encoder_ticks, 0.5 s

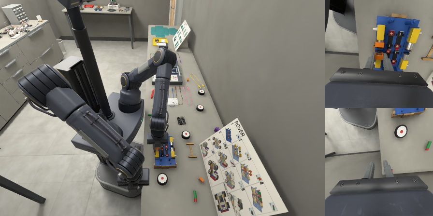R joints -31 5 -54 116 -18 54 58, 334 -359 190, 0 1 -100, 95 32 0, 26. L joints -32 56 19 101 -41 49 8, 343 -104 76, 0 0 -100, 95 33 0, 24. Torso joints 524. Base. Camera 467 -528 853, -17 68 -71, 96 29 4
1691,2104,1432,3371,1847,2666,2711,26,1687,2680,2269,3195,1577,2604,2142,24,524,0,0,2048

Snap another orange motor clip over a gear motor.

1693,2107,1432,3369,1850,2666,2709,26,1683,2715,2249,3194,1558,2569,2155,0,524,0,0,2048
